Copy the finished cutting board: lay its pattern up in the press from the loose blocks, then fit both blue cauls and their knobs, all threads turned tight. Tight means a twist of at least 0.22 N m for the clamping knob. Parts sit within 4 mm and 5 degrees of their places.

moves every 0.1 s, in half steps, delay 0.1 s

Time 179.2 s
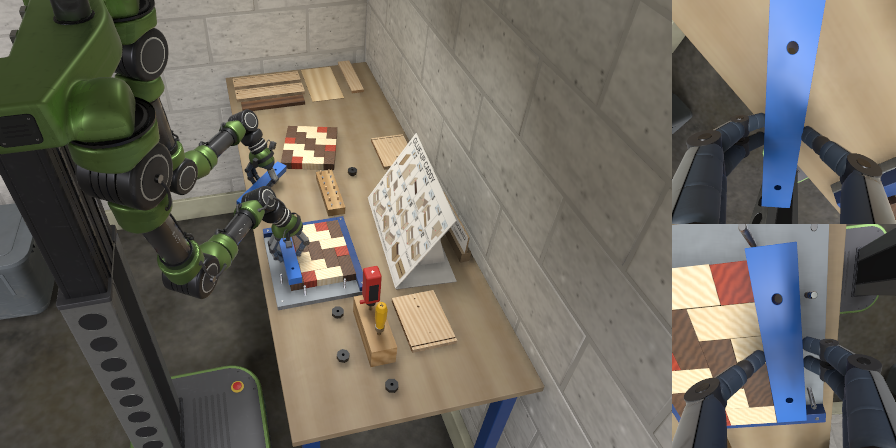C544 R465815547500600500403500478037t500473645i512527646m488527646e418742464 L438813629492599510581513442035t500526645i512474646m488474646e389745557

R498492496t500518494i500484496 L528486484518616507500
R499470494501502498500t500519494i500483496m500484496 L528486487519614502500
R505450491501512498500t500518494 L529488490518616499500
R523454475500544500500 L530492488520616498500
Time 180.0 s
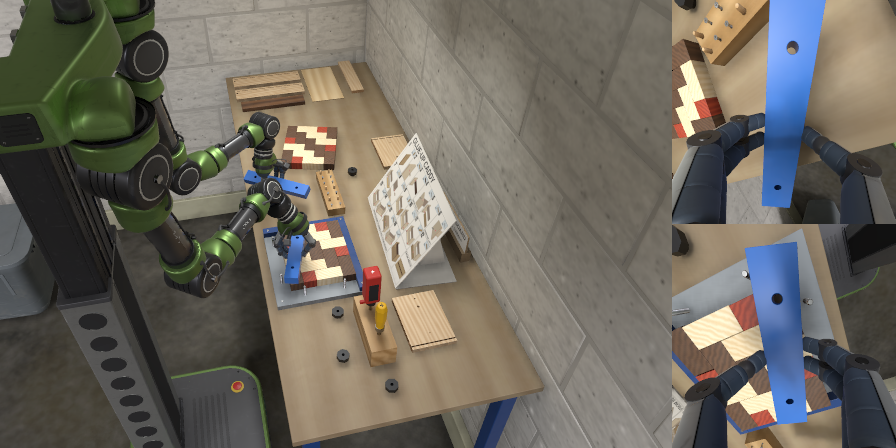C544 R471808541500600500401500517034t500474644i512526647m488526646e420742465 L449811625521593529455536418035t500526645i512474646m488474646e391745556

R570498436498616499500 L508490439514614524500
R567498436498614499500i500487496 L494488431510612529500
R563498438498608499500t500515496 L482484424506612531500
R550508448499588502500t500514496m500488497 L469482414502612535500
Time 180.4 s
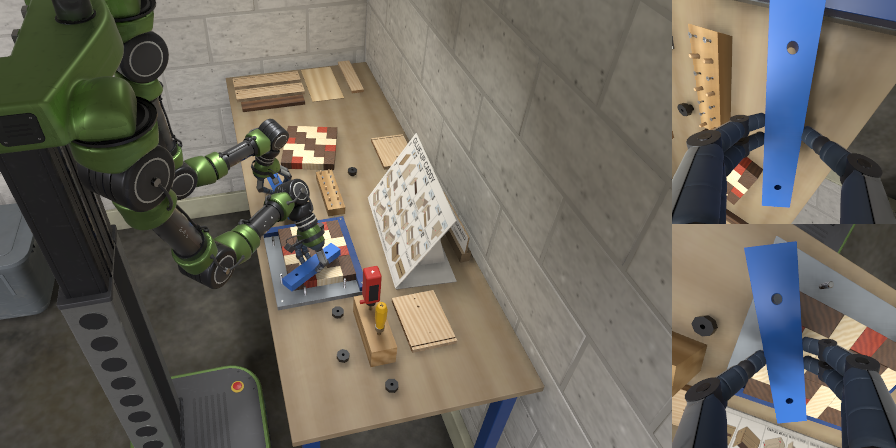C544 R484808530500600501437500577034t500474644i512525646m488526646e428739470 L452810616526594520409531472035t500526645i512474646m488474646e388745552

R536516462499562502500 L459478408497610539500
R519514479497534500500i500488497m500489497 L447472403494610539500
R508506491498516499500t500513496 L442468407493610538500
Ri500489497 L453468418496610530500
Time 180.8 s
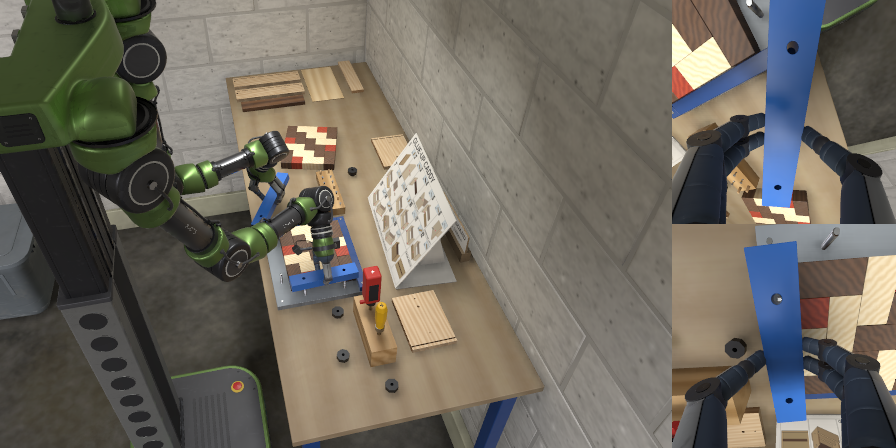C544 R492811523500600500476500597034t500474645i512525646m488526646e435736473 L445806600513599505408510538035t500526645i512474646m488474646e379745546

L470472435498608519500
R498498496 L488476454499594507500
L497480469500574503500
L499488482500546500500
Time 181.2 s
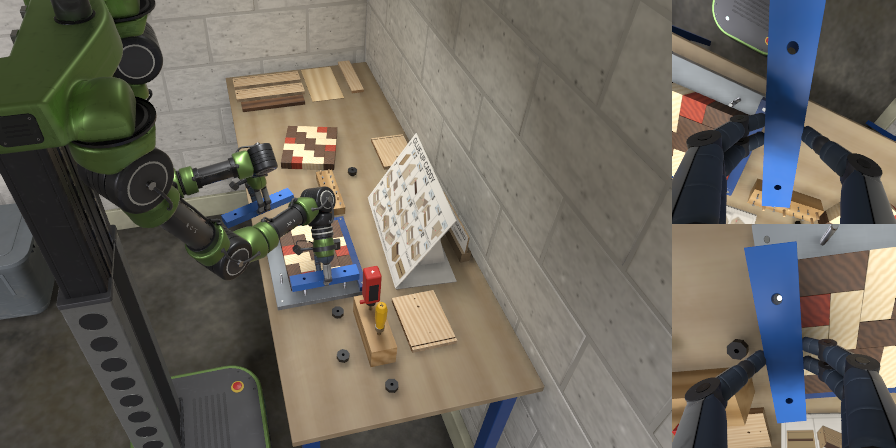C544 R492811522500600500478500598034t500474645i512525646m488526646e435736474 L438801587500600500451500587035t500526645i512474646m488474646e366743542

hold
hold
hold
hold
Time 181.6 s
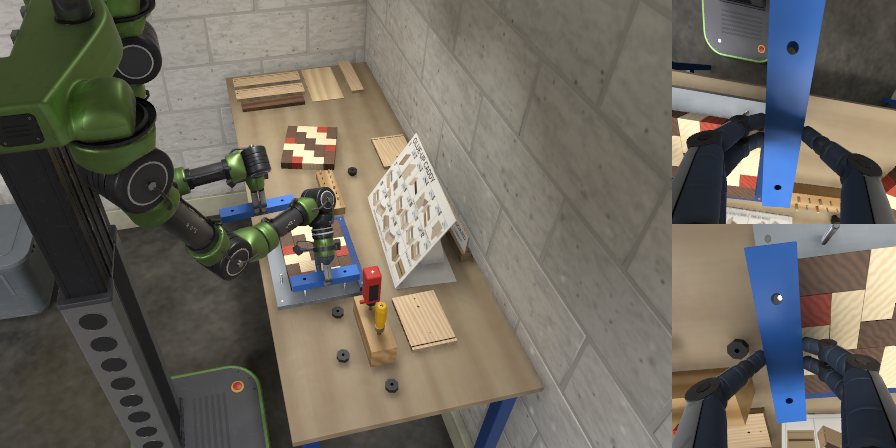C544 R492811522500600500478500598034t500474645i512525646m488526646e435736474 L438800585499600500470500595035t500526645i512474646m488474646e362742542

hold
R497504500
R496512502
R497516503
R497518500
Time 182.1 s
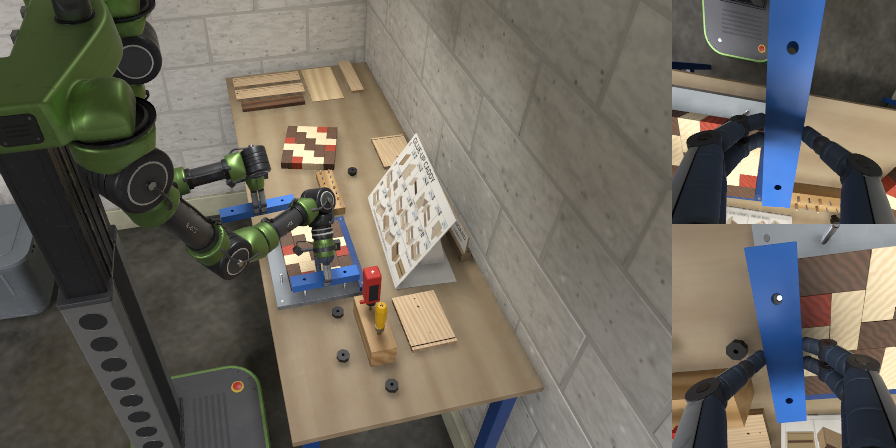C544 R492812523500600500478500598034t500474645i512525646m488526646e436736474 L438800585500600500469500595035t500526645i512474646m488474646e362742542

R498518499
R500518497
R500512497502500501500
hold
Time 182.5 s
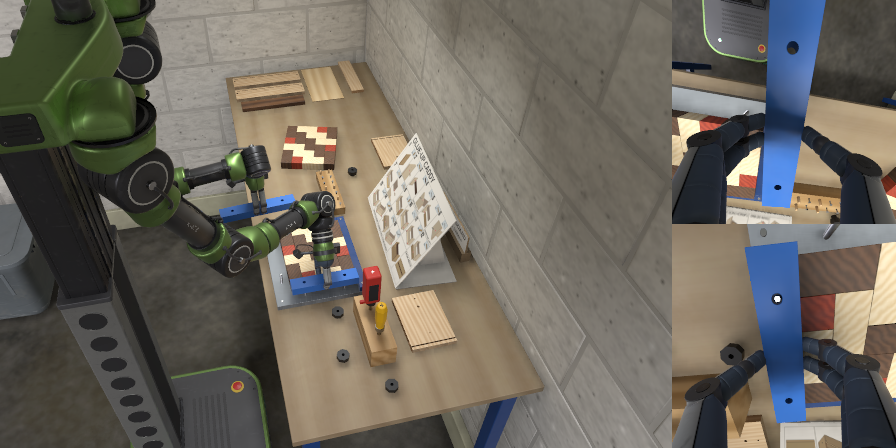C544 R492816523500600500478500598034t500474645i512526646m488526646e436735475 L438800585500600500469500595035t500526645i512474646m488474646e362742542

hold
hold
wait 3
R497500500
hold
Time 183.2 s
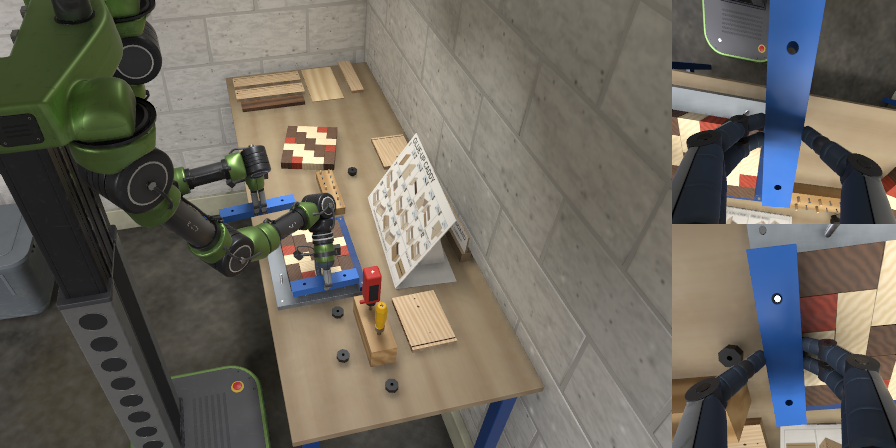C544 R492817523500600500478500598034t500474645i512525646m488526646e437735475 L438800585500600500469500595035t500526645i512474646m488474646e362742542

hold
hold
R497502503 L505510484500520500500
R497508507502500501500t500510498i500491498m500492498 L514522467501544498500
R497512507513500503500t500504499i500497499m500497499 L524534445501572498500
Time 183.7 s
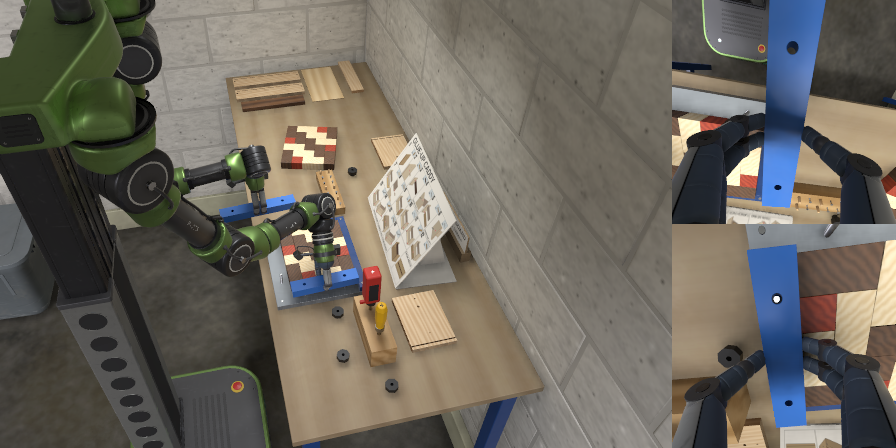C544 R492817523500600500478500598034t500473645i512525646m488525646e437735476 L439800585500600500472500596035t500526645i512474646m488474646e361742542

R496512505526498506500t500500499i500502500m500502500 L530536431500590500500
R499510502537498509500t500501499i500503500m500503500 L534530422500604500500
R498510499541498510500 L535520418500608500500
R500512497541498510500t500502500i500504501m500503501 L538510418500612497500
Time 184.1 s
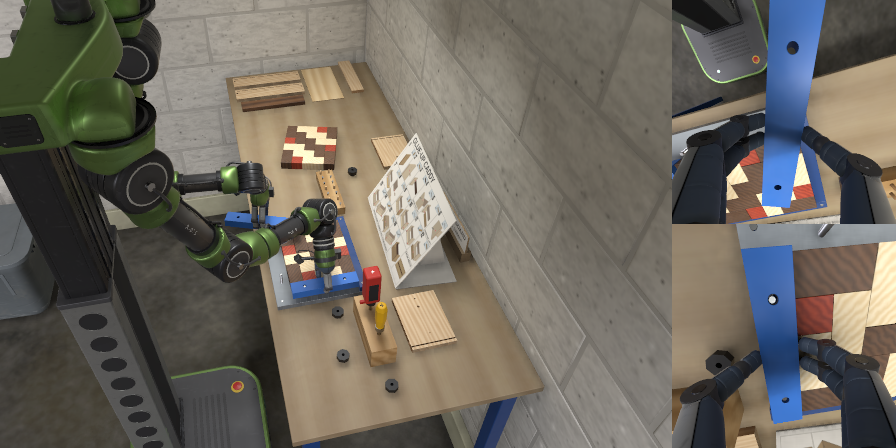C544 R492819524497599512478487597039t500468645i512525646m488525646e435737471 L444807574499600500522500597035t500526645i512474646m488474646e355740546

R500512497538500507500t500499500i500508500m500506500 L538504418498612499500
R499506494517500504500t500498500i500509500m500506500 L537498419498610499500
R499494492494500498500t500499500i500509500m500506500 L535498425498602499500
R500466490485498496500i500503500m500503500 L528508440497582497500
